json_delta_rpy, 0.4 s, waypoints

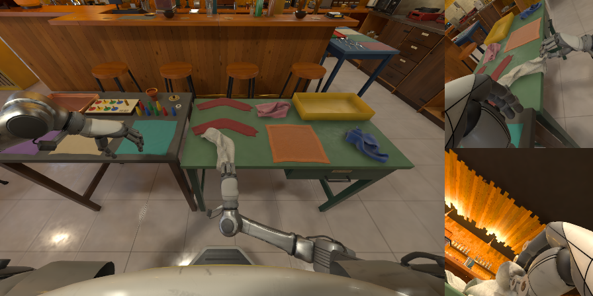R 496 -14 844, 97 0 -26, 26 0 97, 0, tips 19 49 131, 24 63 135, 6 61 134, -11 59 131. L 461 343 1000, 0 0 -100, -50 87 0, 69, tips 12 -8 134, 25 -94 135, 7 -93 135, -11 -94 131. Base. Head 0 50. Camera 130 2 1415, 64 0 -77, 0 -100 0

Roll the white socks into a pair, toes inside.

{"right": {"position": {"x": -10.5, "y": -3.4, "z": -10.5}, "rotation": {"roll": 0.0, "pitch": 0.1, "yaw": 0.2}, "thumb": {"thumb_x": -0.1, "thumb_y": 7.7, "thumb_z": -3.0}, "index": {"index_x": -1.1, "index_y": -7.6, "index_z": -2.8}, "middle": {"middle_x": -0.1, "middle_y": -1.5, "middle_z": -0.5}, "ring": {"ring_x": 0.0, "ring_y": 0.7, "ring_z": 0.0}}, "left": {"thumb": {"thumb_x": -0.2, "thumb_y": 0.4, "thumb_z": -0.1}, "index": {"index_x": 0.0, "index_y": -0.4, "index_z": 0.0}, "middle": {"middle_x": 0.0, "middle_y": 0.1, "middle_z": 0.0}, "ring": {"ring_x": 0.1, "ring_y": -0.4, "ring_z": -0.1}}, "base": {"forward": -0.1, "left": 0.0, "turn_left": 0.0}}
